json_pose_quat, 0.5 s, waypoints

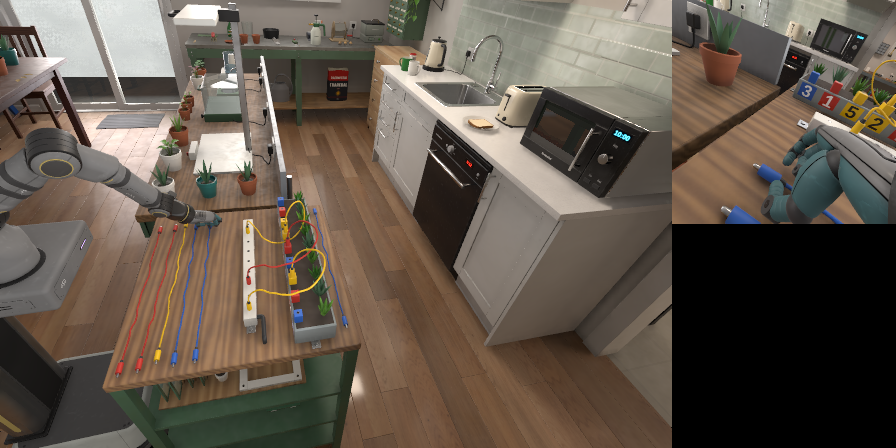R 517 234 814, 0 41 -91, 100 -2 0, 13, tips 14 22 90, 14 57 92, 5 36 62. Base. Camera 696 -763 1595, 22 75 -63, 97 -24 6
{"arm": {"position": [0.517, 0.234, 0.814], "rotation": [0.148, -0.697, -0.686, -0.149], "gripper": 0.013, "thumb": [0.014, 0.022, 0.090], "index": [0.014, 0.057, 0.092], "middle": [0.005, 0.036, 0.062]}, "base": [0.000, 0.000, 0.000]}

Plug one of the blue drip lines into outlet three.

{"arm": {"position": [0.518, 0.238, 0.800], "rotation": [0.147, -0.694, -0.688, -0.149], "thumb": [0.014, 0.021, 0.090], "index": [0.014, 0.058, 0.092]}}
